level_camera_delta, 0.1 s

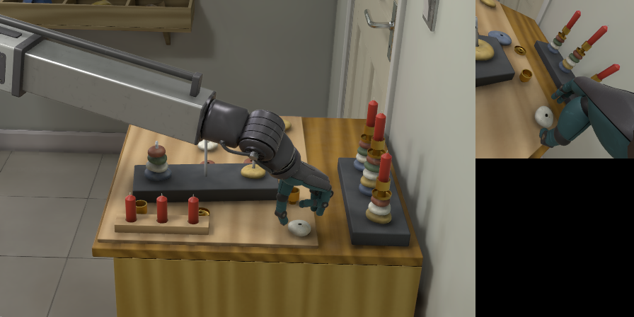R 142 814 1284, -1 100 0, 85 0 53, 62, tips 15 9 122, 24 86 123, 6 86 123, -8 31 78, -18 33 70. Base. Camera 1667, 1 48 88, 100 -3 0

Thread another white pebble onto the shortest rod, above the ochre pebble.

R500509499500500500496t500502500i500497500m500499500r500500500l500500500 B500500500
